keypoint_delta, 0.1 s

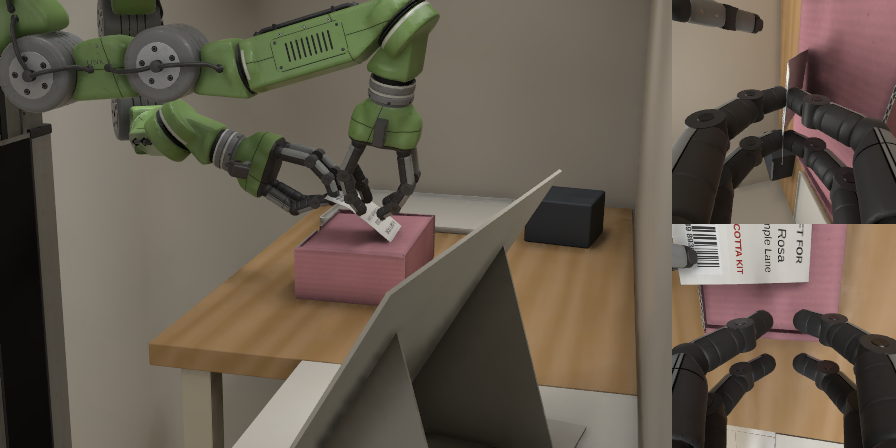R 54 321 1349, -11 97 23, 96 16 -21, 13, tips 18 -15 147, 18 15 147, -18 14 146, -18 -15 147. L -5 329 1447, 92 32 -23, -31 95 8, 0, tips 18 7 146, 18 -4 146, -18 -6 146, -18 5 146. Base. Camera 464, 0 25 97, 100 0 0

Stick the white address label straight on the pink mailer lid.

R500500500500500500500500500t500499500i500501500m500500500r500500500 L499510500501498500500498500t500488494i500518490m500518491r500484492 B500500500
